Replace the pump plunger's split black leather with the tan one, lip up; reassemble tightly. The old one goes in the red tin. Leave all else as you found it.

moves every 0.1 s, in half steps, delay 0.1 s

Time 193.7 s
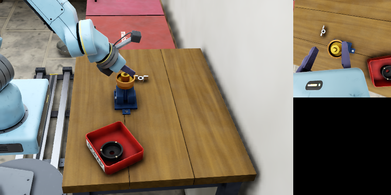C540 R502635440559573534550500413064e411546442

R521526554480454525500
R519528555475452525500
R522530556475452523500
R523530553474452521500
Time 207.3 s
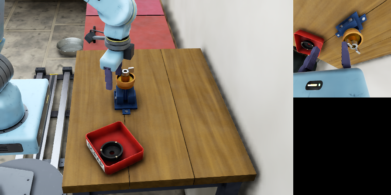C540 R491637440500600500525500597062e420548444

R512502542500470500500
R530500531500472500500
R536500520501474502500
R526500511500484500500
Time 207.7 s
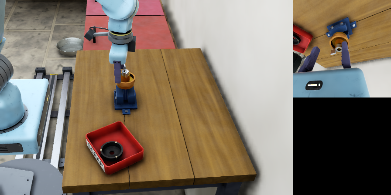C540 R494637448500600500503500600062e421548446

hold
hold
hold
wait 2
R506504498501514502476
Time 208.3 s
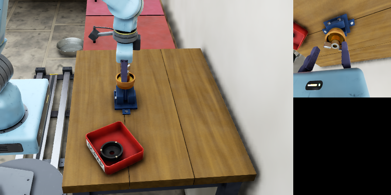C540 R496637449500600500498500600062e424549446

R510506498500530500500
R510504498500538500500
R506500500500538500500
R507500497500536500500
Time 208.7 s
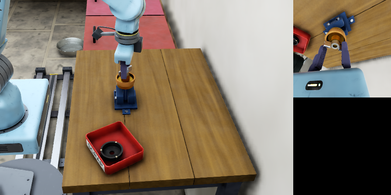C540 R498638448500600500517500599038e425550446

R507500497500536500500
R506500498500536500500
R505500496500538500500
R505500496500536500500
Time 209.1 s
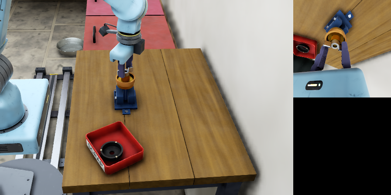C540 R499638448500600500543500590038e426550446

R503500497500536500500
R505500496500538500500
R504500494500538500500
R504500494500536500500
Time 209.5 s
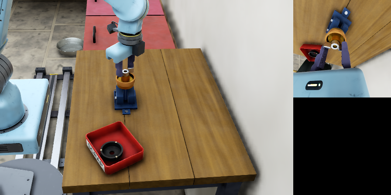C540 R500638448500600501566500575038e427550447

R504500494498538501500
R503500492498538501500
R503500492500538500500
R502500493500532500500
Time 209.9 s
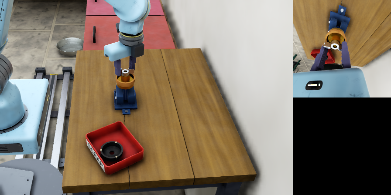C540 R501638447500600500583500555038e428551448

R502500495500522500500
R500500496500518500500
R500500496500518500500
R500500496500518500500
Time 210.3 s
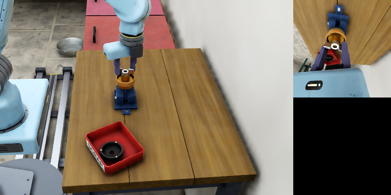C540 R501638446500600500591500542038e428551448

R500500496500520500500
R500500496500520500500
R500500496500520500500
R500500500500498500500
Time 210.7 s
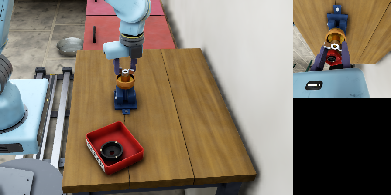C540 R501638446500600500594500534038e428551448

hold
hold
hold
hold
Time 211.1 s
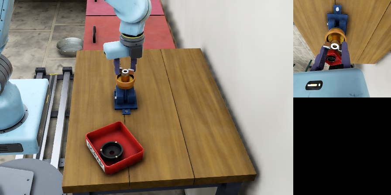C540 R501638446500600500593500536038e428551448

R498500501500494500534
R499500503500488500500
R499494503500480500500
R500486504500474500500
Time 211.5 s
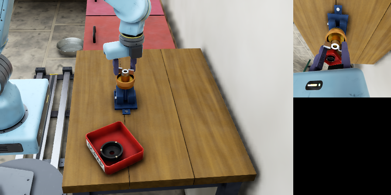C540 R501638446500600500592500539045e428551448

R497472503500478500500
R496458501500486500500
R489448500
R478446500
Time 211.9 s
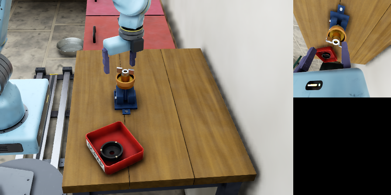C540 R500632447500600500585500553072e425550448

R461446500
R449448501
R443452503
R445456502
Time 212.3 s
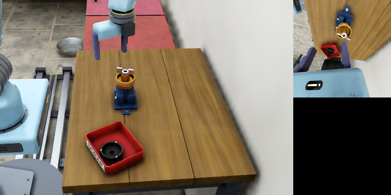C540 R493621447500600500585500553072e415547448

R458468502
R475480501
R489492500
R496498500
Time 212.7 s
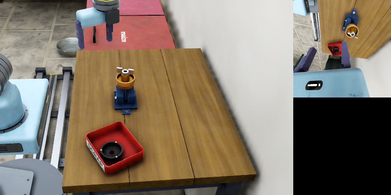C540 R484613447500600500585500553072e404545447

hold
hold
hold
hold
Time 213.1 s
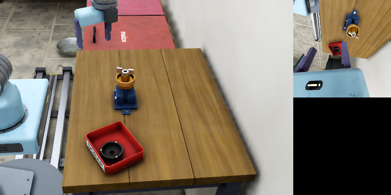C540 R483613447500600500585500553072e403545447

hold
hold
hold
hold
